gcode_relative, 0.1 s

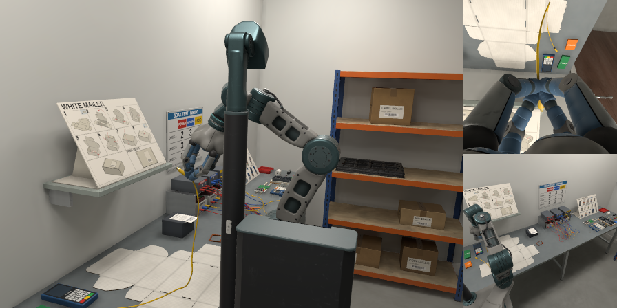R 139 365 450, -4 45 -89, -76 56 32, 0, tips 0 -7 156, 9 0 157, 0 7 157, -9 0 157. Base. Camera -843 -116 731, 92 34 -20, 35 -94 3

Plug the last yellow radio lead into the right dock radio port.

G91 G1 X2.4 Y-8.0 Z23.8 A2.8 B0.3 C0.0 S0.0
